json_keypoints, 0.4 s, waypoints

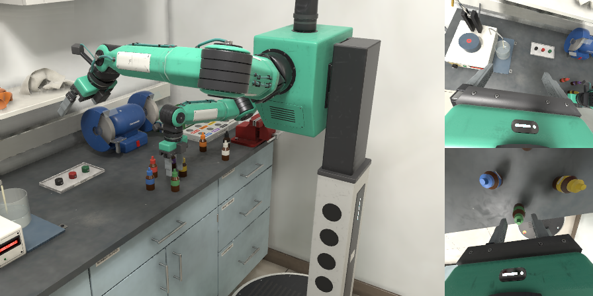R 444 183 85, 0 0 -100, 0 -100 0, 53. L 473 556 427, 71 -1 -71, 0 -100 1, 110. Base. Camera -518 1399 832, 49 -78 -39, -85 -53 1
{"right": {"points": [444.3, 182.8, 205.4, 443.8, 219.9, 85.6, 443.7, 146.7, 85.3]}, "left": {"points": [387.8, 557.3, 511.6, 472.5, 490.8, 427.8, 473.1, 620.8, 426.1]}, "base": [0.0, 0.0, 0.000]}

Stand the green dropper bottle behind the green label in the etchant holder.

{"right": {"points": [443.8, 183.8, 171.7, 443.6, 220.5, 51.8, 443.6, 147.3, 51.7]}, "left": {"points": [386.9, 557.4, 512.3, 471.7, 490.9, 428.5, 472.3, 620.9, 426.8]}}
